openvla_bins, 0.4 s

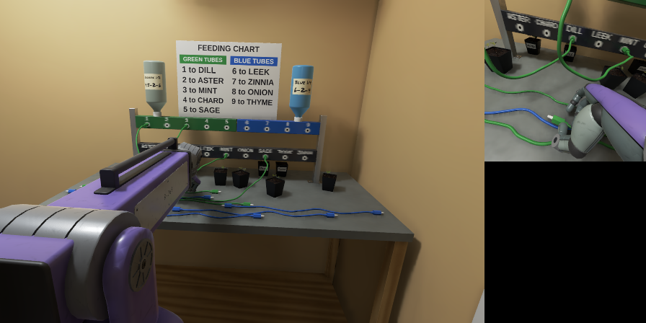R -240 119 934, -47 83 30, 26 -19 95, 9, tips 18 28 104, 18 67 105, 6 36 87, -8 31 78, -18 32 70. Base. Camera 402, 3 -96 -28

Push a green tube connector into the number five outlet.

123 140 132 128 128 128 22 128 128 128 128 128 128 128 128 128 128 128 128 128 128 128 128 128 128
